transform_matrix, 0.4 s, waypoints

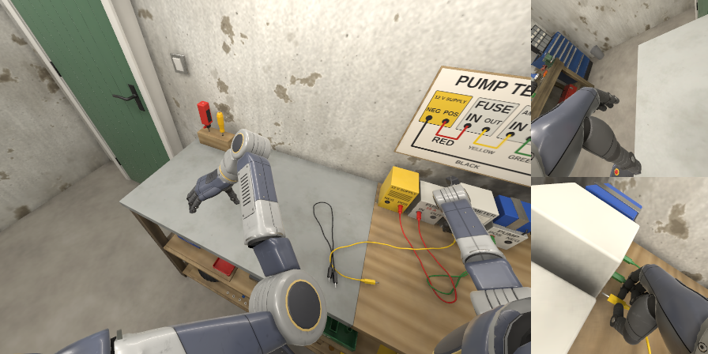R 433 -674 32, 14 -12 -98, -46 -89 4, 1, tips 18 36 106, 19 57 108, 7 45 63, -10 43 56, -22 42 51. L 499 113 196, 1 -1 -100, -3 -100 1, 96, tips 15 12 123, 21 -106 124, 4 -106 125, -13 -107 122, -28 -104 102. Base. Camera 114 -8 686, 70 -4 -72, -6 -100 0
right matrix: 0.877 -0.458 0.142 0.433 -0.444 -0.888 -0.118 -0.674 0.180 0.040 -0.983 0.032; gripper: 0.001; thumb: 0.018 0.036 0.106; index: 0.019 0.057 0.108; middle: 0.007 0.045 0.063; ring: -0.010 0.043 0.056; little: -0.022 0.042 0.051
left matrix: 1.000 -0.029 0.005 0.499 -0.029 -1.000 -0.005 0.113 0.005 0.005 -1.000 0.196; gripper: 0.096; thumb: 0.015 0.012 0.123; index: 0.021 -0.106 0.124; middle: 0.004 -0.106 0.125; ring: -0.013 -0.107 0.122; little: -0.028 -0.104 0.102
base: 0.000 0.000 0.000

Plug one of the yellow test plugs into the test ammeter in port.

right matrix: 0.877 -0.457 0.144 0.442 -0.444 -0.888 -0.119 -0.679 0.183 0.040 -0.982 0.032; gripper: 0.000; thumb: 0.021 0.057 0.090; index: 0.023 0.036 0.093; ring: -0.011 0.043 0.056
left matrix: 1.000 -0.029 0.005 0.499 -0.029 -1.000 -0.006 0.113 0.005 0.006 -1.000 0.196
